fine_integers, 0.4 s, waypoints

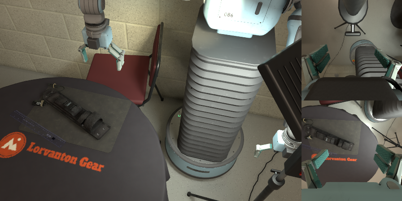R 348 -443 292, 2 -1 -100, -2 100 -1, 120. L 455 212 79, 0 0 -100, 0 -100 0, 120. Camera 962 -103 913, -61 -16 -77, -25 97 -1
34771,-44337,29205,-276,31233,-83,11995,45458,21223,7907,31414,1,-18,11998

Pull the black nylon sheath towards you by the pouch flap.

37161,-54132,30863,-3489,28994,-1890,11999,45432,21193,7958,31418,-1,-4,12000
